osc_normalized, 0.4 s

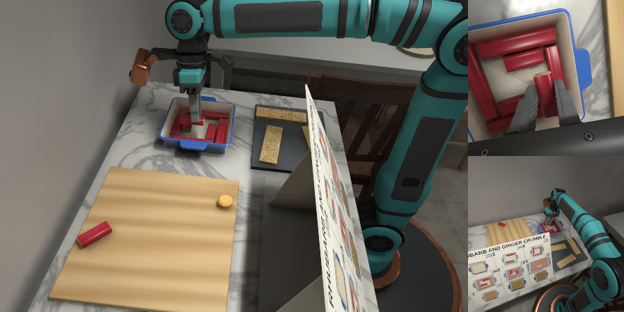R 621 9 77, -13 25 -96, -6 96 26, 23. Base. Camera 466 681 606, 5 -72 -69, -99 -15 7

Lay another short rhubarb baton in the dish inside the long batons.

[-0.002, 0.005, -0.067, 0.000, 0.002, -0.013, 0.69, 0.000, 0.000, 0.000]
